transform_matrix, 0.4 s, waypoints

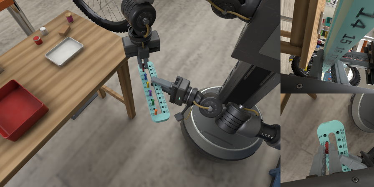R 345 -441 114, -2 2 -100, -67 74 3, 7. L 364 -382 65, 3 -100 -1, 0 -1 100, 16. Camera 700 -224 612, -42 -28 -86, -50 86 -4
right matrix: -0.741 -0.671 -0.023 0.345 -0.671 0.741 0.024 -0.441 0.001 0.033 -0.999 0.114; gripper: 0.007
left matrix: 1.000 0.003 0.028 0.364 0.028 -0.013 -1.000 -0.382 -0.003 1.000 -0.013 0.065; gripper: 0.016

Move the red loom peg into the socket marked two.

right matrix: -0.741 -0.671 -0.026 0.345 -0.670 0.737 0.085 -0.442 -0.038 0.081 -0.996 0.091; gripper: 0.000
left matrix: 1.000 0.007 0.027 0.363 0.028 -0.015 -1.000 -0.383 -0.007 1.000 -0.015 0.066; gripper: 0.000
